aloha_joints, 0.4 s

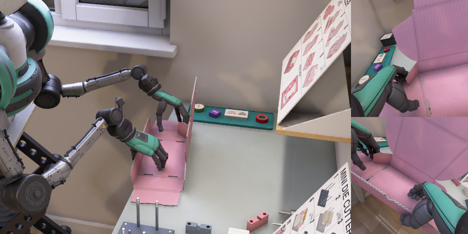R joints 24 14 -55 108 -2 -77 63, 421 60 820, 0 22 -98, 100 0 0, 55, tips 17 14 124, 21 84 126, 4 84 125, -11 86 122, -28 87 110. L joints 4 18 7 107 36 -67 12, 494 249 833, 5 -41 -91, -99 -10 -1, 61, tips 15 -10 125, 21 -86 125, 4 -85 125, -13 -85 122, -26 -83 111. Torso joints 287. Base. Camera 504 -1256 1704, 0 88 -48, 100 1 2
[0.066, 0.314, 0.123, 1.872, 0.633, -1.178, 0.207, 0.63, 0.015, -0.010, 0.125, 0.021, -0.086, 0.125, 0.004, -0.085, 0.125, -0.013, -0.085, 0.122, -0.026, -0.083, 0.111, 0.410, 0.248, -0.953, 1.886, -0.031, -1.347, 1.097, 0.58, 0.017, 0.014, 0.124, 0.021, 0.084, 0.126, 0.004, 0.084, 0.125, -0.011, 0.086, 0.122, -0.028, 0.087, 0.110, 0.287, 0.000, 0.000, 0.000]

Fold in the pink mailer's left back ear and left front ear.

[-0.003, 0.268, 0.074, 1.978, 0.552, -1.184, 0.272, 0.62, 0.015, -0.009, 0.125, 0.021, -0.083, 0.126, 0.004, -0.085, 0.125, -0.013, -0.085, 0.122, -0.027, -0.087, 0.109, 0.407, 0.245, -0.952, 1.872, -0.016, -1.346, 1.096, 0.42, 0.017, 0.015, 0.124, 0.021, 0.084, 0.126, 0.004, 0.079, 0.126, -0.011, 0.085, 0.122, -0.028, 0.086, 0.110, 0.287, 0.000, 0.000, 0.000]
